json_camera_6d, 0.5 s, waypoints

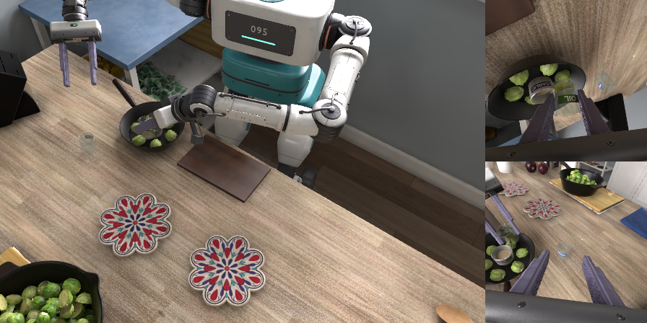R -454 -225 1228, 10 99 -7, -99 9 -11, 62. L -272 -100 1240, -69 18 70, -62 36 -70, 42. Base. Camera 978, 3 -63 -77
{"right": {"position": [-0.454, -0.225, 1.228], "rotation": [0.101, -0.077, -0.992, -0.990, 0.092, -0.108], "gripper": 0.062}, "left": {"position": [-0.272, -0.100, 1.240], "rotation": [0.380, 0.915, 0.137, -0.617, 0.362, -0.699], "gripper": 0.042}, "base": [0.000, 0.000, 0.000]}

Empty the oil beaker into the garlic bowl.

{"right": {"position": [-0.453, -0.225, 1.228], "rotation": [0.101, -0.077, -0.992, -0.990, 0.092, -0.108], "gripper": 0.062}, "left": {"position": [-0.272, -0.100, 1.239], "rotation": [0.381, 0.914, 0.140, -0.615, 0.364, -0.700], "gripper": 0.039}, "base": [0.000, 0.000, 0.000]}
